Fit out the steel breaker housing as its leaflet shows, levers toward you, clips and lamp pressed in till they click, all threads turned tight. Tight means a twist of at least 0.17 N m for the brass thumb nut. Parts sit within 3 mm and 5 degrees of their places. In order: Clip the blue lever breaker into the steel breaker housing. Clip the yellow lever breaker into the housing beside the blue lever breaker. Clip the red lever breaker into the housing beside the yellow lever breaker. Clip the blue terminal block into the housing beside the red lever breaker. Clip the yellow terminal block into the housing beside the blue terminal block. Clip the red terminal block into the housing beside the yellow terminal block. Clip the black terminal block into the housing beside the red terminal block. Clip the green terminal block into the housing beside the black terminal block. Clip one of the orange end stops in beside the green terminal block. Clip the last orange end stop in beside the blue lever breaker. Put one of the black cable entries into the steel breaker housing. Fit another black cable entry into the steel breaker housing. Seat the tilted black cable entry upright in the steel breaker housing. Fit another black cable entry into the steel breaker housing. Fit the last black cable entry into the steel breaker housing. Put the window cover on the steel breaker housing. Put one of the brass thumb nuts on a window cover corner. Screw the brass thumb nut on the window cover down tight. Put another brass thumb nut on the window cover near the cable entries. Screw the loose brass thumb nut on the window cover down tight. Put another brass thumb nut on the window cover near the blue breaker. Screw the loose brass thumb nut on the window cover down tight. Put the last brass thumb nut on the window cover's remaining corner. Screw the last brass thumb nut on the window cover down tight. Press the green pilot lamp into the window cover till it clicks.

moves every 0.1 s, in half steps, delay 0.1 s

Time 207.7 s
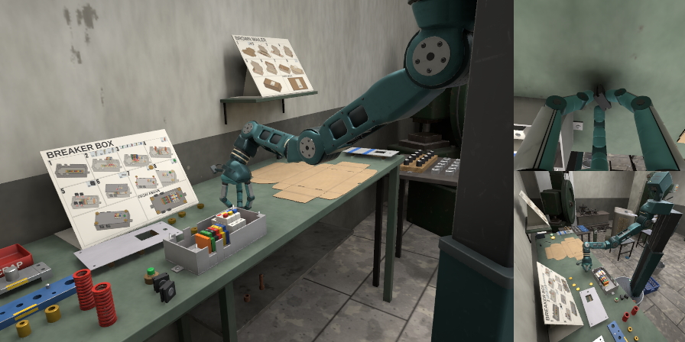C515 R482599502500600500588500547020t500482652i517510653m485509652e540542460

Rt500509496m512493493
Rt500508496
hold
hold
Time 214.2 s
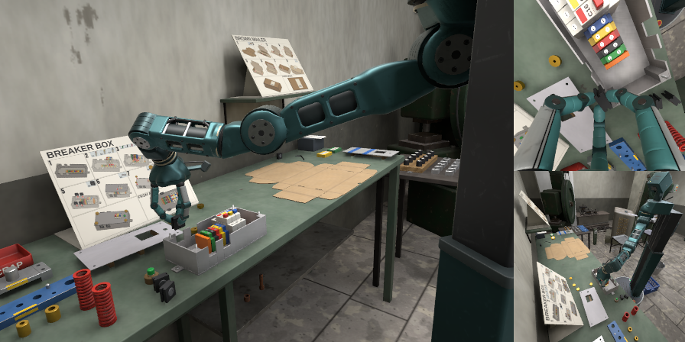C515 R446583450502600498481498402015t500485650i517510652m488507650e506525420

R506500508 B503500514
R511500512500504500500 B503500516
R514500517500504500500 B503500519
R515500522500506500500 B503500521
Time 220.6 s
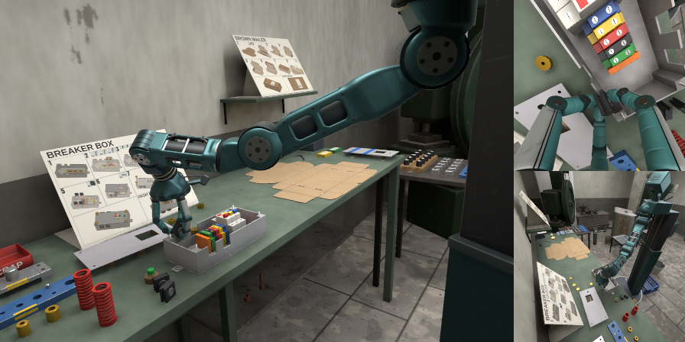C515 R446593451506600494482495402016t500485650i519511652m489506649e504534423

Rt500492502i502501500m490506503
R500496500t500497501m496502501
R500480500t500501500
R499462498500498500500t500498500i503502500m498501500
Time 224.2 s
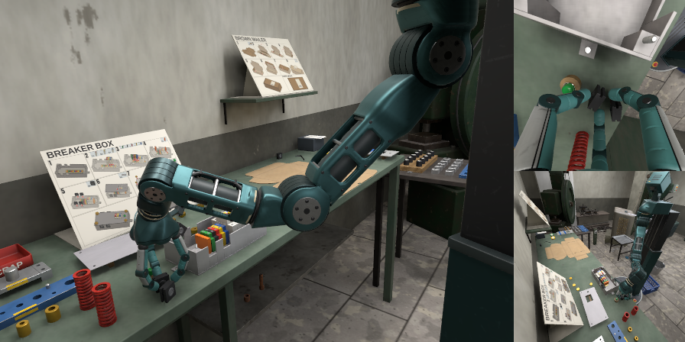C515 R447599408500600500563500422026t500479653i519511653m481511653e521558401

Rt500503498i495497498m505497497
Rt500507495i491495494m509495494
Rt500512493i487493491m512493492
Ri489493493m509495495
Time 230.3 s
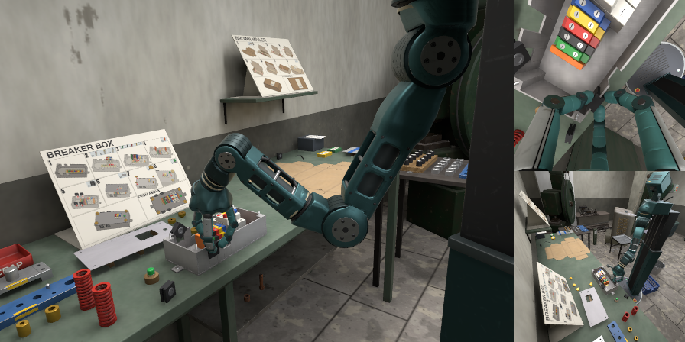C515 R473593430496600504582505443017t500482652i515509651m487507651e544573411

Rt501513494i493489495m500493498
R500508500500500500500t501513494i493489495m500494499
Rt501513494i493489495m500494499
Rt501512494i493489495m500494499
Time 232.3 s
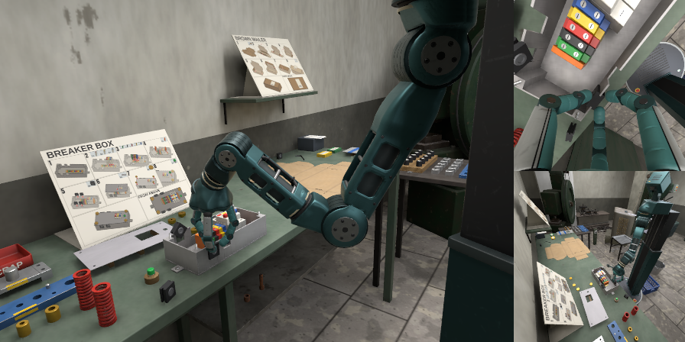C515 R473589430496600504582506443025t500478652i517510652m483510651e542572412

R482448499488526504500t500496501i505503501m495503501
R470456498483540508500
R462468497479552509500
R455478495477558510500
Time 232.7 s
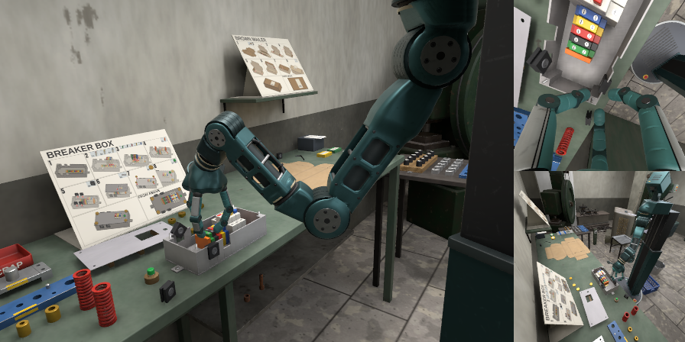C515 R467580429491599494563502423034t500474653i522513653m479512652e532567413

R451484496479558512500
R449490497478558515500
R448494498480558516500m499500500
R447496501481558518500
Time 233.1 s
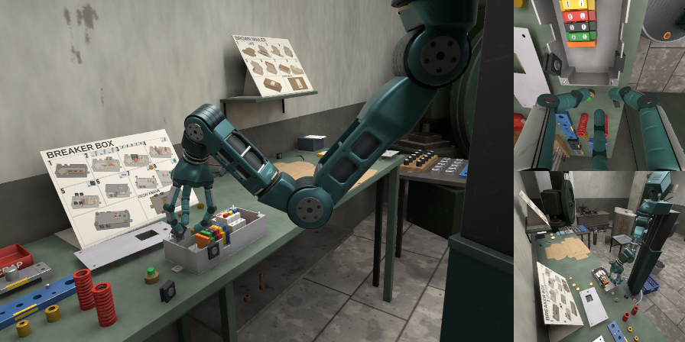C515 R456577428477596486526492404035t500474653i522513653m478513652e525561414

R446498499481560518500
R448502498481560518500
R446506497481558518500
R448510495481558518500
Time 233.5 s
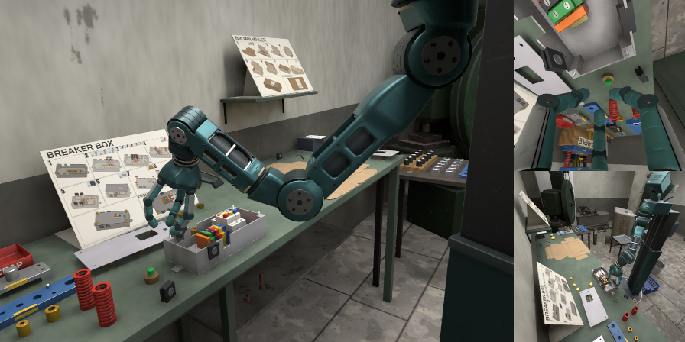C515 R444578428459590486486479403035t500474653i522513653m478513652e521557413

R451512493481560518500
R455516492481560518500
R459518489481558518500
R464518490480558516500
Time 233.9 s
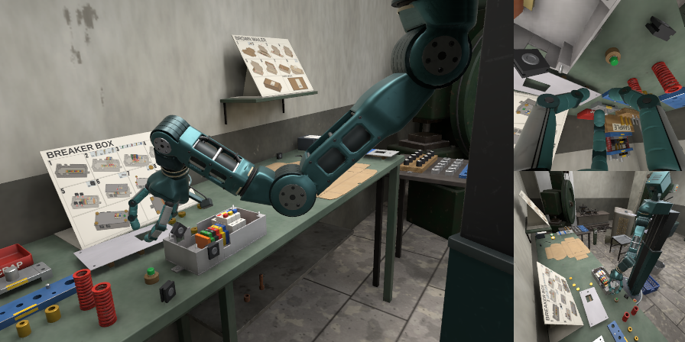C515 R434581426444583495451462421035t500474653i522513653m478513652e517554411

R468516492480560516500
R472516497481560518500
R477514500481560518500
R482508504481560518500
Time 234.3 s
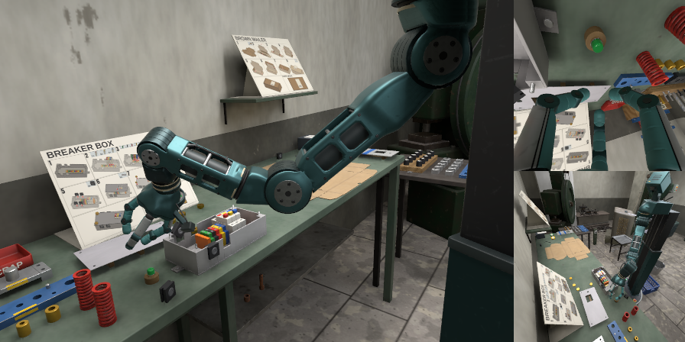C515 R427584426435576510429446454035t500474653i522513653m478513652e515552409

R487506506482560516500
R492504509481560515500
R496500514481560515500
R498494517483560514500
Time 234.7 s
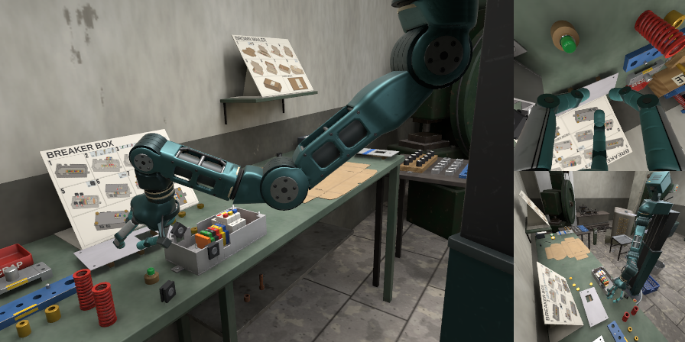C515 R425585428436571529425434495035t500474653i522513653m478513652e513549409

R501492520484560515500
R505492519484562515500
R509492521483562514500
R511488520484562512500
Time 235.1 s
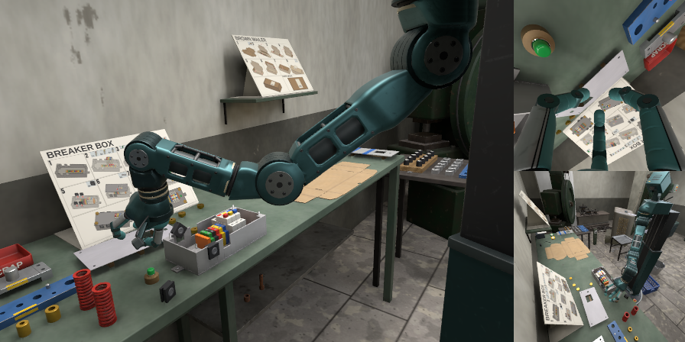C515 R426583432446569548439429534035t500474653i522513653m478513652e511547409

R515488522486562511500
R518488519486562511500
R519488518485562510500
R521488517486562508500
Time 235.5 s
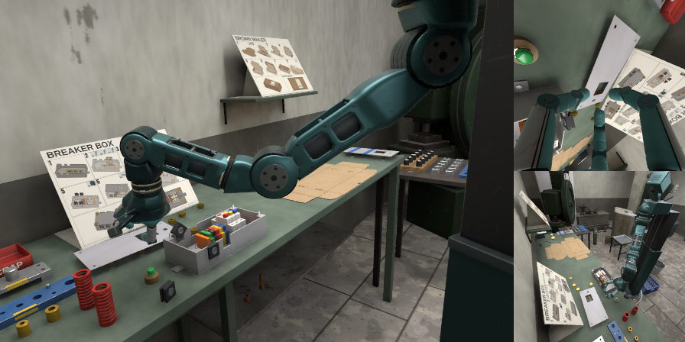C515 R430581437465572560467430564035t500474653i522513653m478513652e508543410

R522488515489564509500
R524490511492564509500
R524488511492564509500
R525488509492564509500
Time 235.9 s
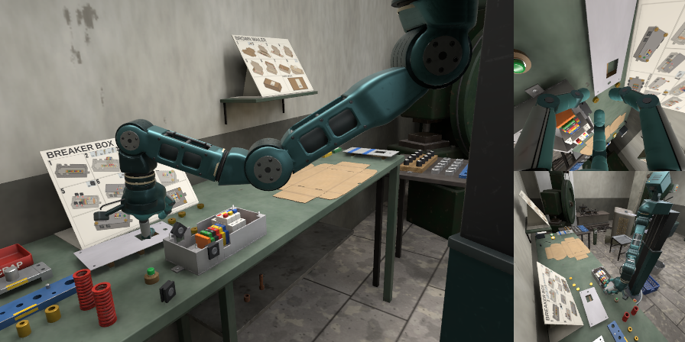C515 R436579439490575566504435575035t500474653i522513653m478513652e506540411

R525490509493564508500
R523490507496564508500
R522490505500564510500
R519490505503564510500
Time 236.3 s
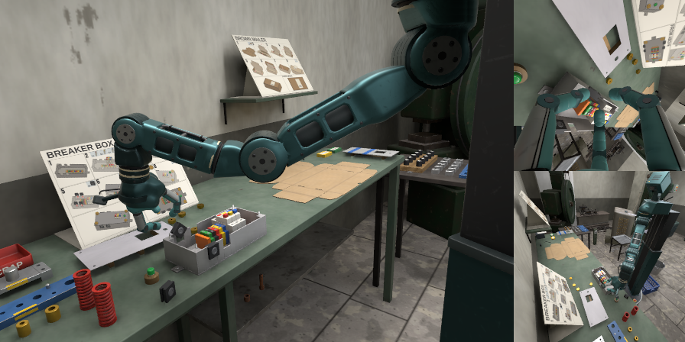C515 R441577441516577562542438566035t500474653i522513653m478513652e504536413

R518492504506562511500
R514494504509558511500
R509496505512552511500
R506496508513542510500
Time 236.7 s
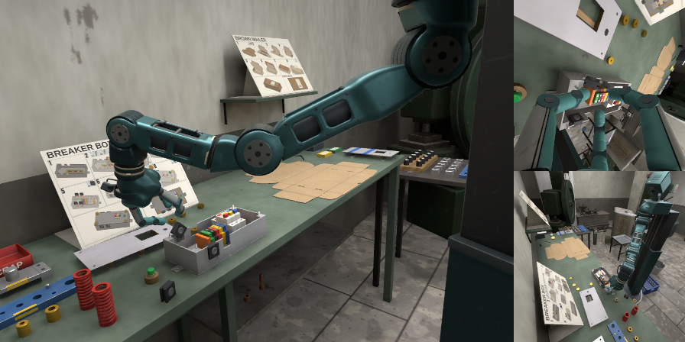C515 R445575442535576555570440539035t500474653i522513653m478513652e502532413

R505496506513532510500
R502498506511524507500
R502500506507516505500
R501498504505508503500
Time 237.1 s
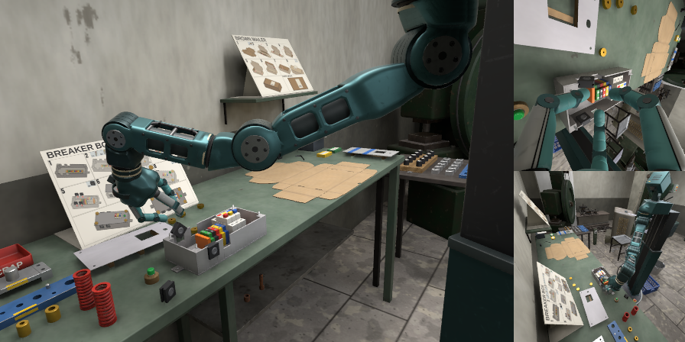C515 R446575443541574553579442520035t500474653i522513653m478513652e501530412

hold
hold
hold
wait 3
R499514508499498498500
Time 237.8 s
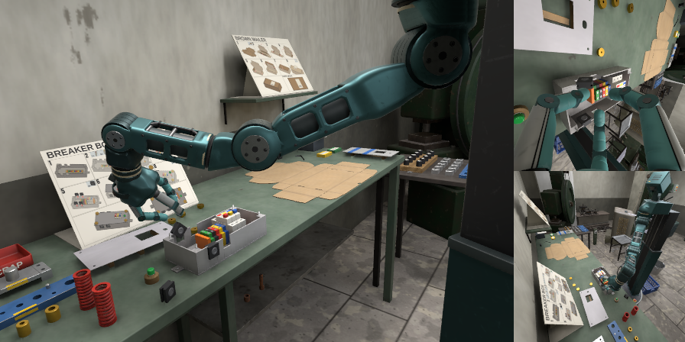C515 R446575443541573554579442518035t500474653i522513653m478513652e501531412

R498528517497496500500
R496538521
R496544518500496500500
R497542512
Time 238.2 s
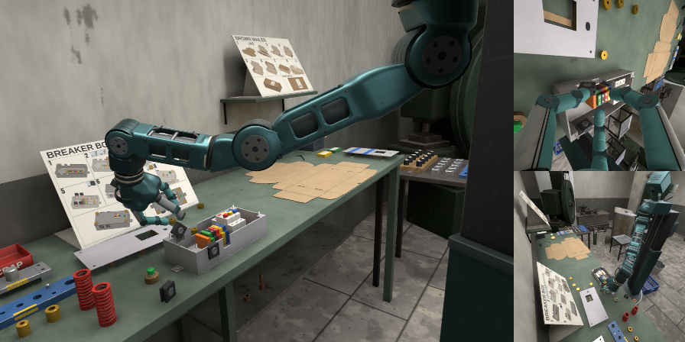C515 R445581447541574554579442520035t500474653i522513653m478513652e501531414

R498536504
R500526500
R500518500
R500510500
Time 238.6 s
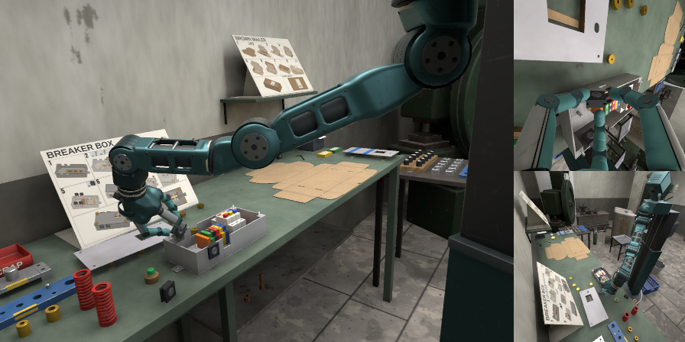C515 R445588447540573555578441521035t500474653i522513653m478513652e501530414

R500504500498500501500
hold
Rt500503500i497498500m502499500
Rt500509500i492496500m507496500
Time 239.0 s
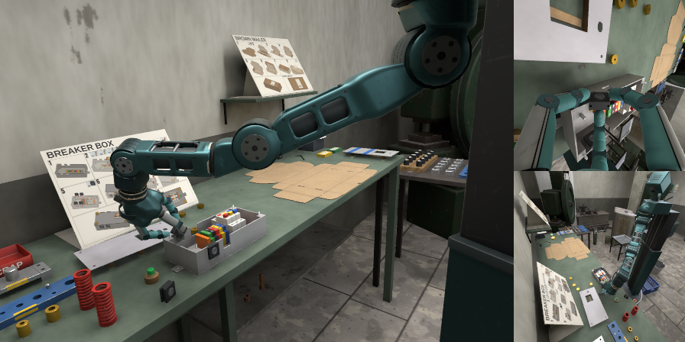C515 R445589447540574554579442521035t500474653i522513653m478513652e502531414

Rt500512500i489494500m510494500
Rt500508500i493496500m510494500
Rt500501498i498499498m502499498
Rt500504496i496497495m506497495
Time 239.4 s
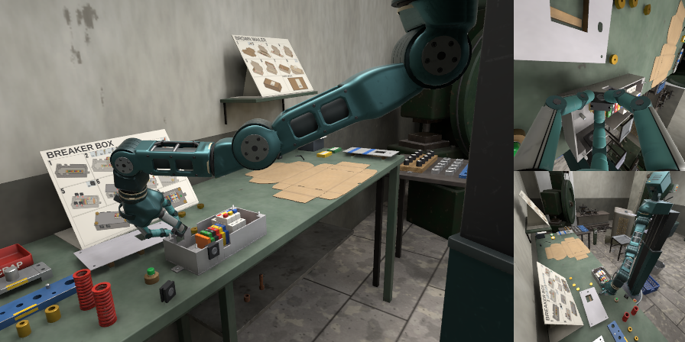C515 R445589447540574554579442521019t500482654i515508653m483510654e501531414

Rt500506496i494497495m507496494
Rt500508497i493496497m509495496
hold
Ri495497499m509494496
